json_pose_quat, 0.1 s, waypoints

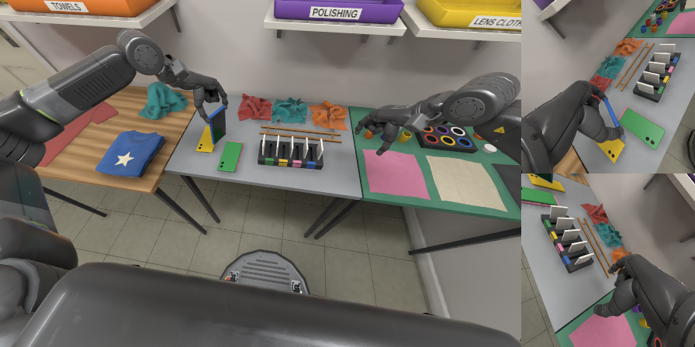R 491 -253 171, 0 0 -100, 83 55 0, 50, tips 15 2 125, 15 91 126, 7 44 74, -10 41 66, -21 39 60. L 524 215 199, -9 -15 -99, -84 54 -1, 43, tips 20 -8 124, 13 -87 125, 6 -45 62, -10 -43 56, -22 -42 51. Base. Head 8 54. Camera 97 10 556, 53 8 -85, 14 -99 -1
{"right": {"position": [0.491, -0.253, 0.171], "rotation": [0.000, 0.472, 0.882, 0.000], "gripper": 0.050, "thumb": [0.015, 0.002, 0.125], "index": [0.015, 0.091, 0.126], "middle": [0.007, 0.044, 0.074], "ring": [-0.010, 0.041, 0.066], "little": [-0.021, 0.039, 0.060]}, "left": {"position": [0.524, 0.215, 0.199], "rotation": [0.073, 0.479, -0.874, 0.044], "gripper": 0.043, "thumb": [0.020, -0.008, 0.124], "index": [0.013, -0.087, 0.125], "middle": [0.006, -0.045, 0.062], "ring": [-0.010, -0.043, 0.056], "little": [-0.022, -0.042, 0.051]}, "base": [0.000, 0.000, 0.000], "head": [0.139, 0.943]}

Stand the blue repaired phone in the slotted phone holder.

{"right": {"rotation": [0.001, 0.474, 0.880, 0.000], "gripper": 0.051, "ring": [-0.010, 0.041, 0.065], "little": [-0.021, 0.039, 0.059]}, "left": {"position": [0.529, 0.201, 0.205], "rotation": [0.077, 0.506, -0.858, 0.049], "gripper": 0.028, "thumb": [0.018, -0.038, 0.120], "index": [0.017, -0.057, 0.121], "little": [-0.021, -0.042, 0.051]}, "head": [0.139, 0.942]}
